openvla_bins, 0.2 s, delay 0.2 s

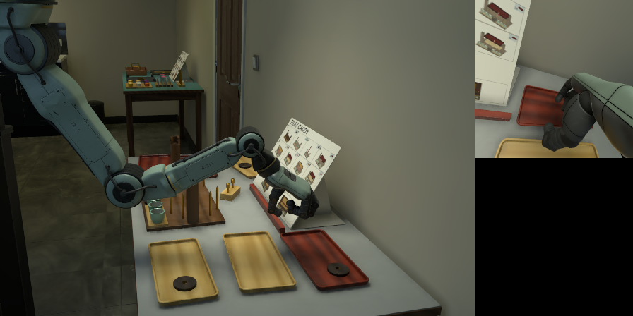R 154 165 1268, -1 89 45, 99 8 -13, 35, tips 21 19 136, 20 94 137, 8 52 90, -13 48 79. Base. Camera 648, 2 -95 -31

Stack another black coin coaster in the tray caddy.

156 148 102 127 150 134 78 128 128 128 128 128 128 128 128 128 128 128 128 128 128 128
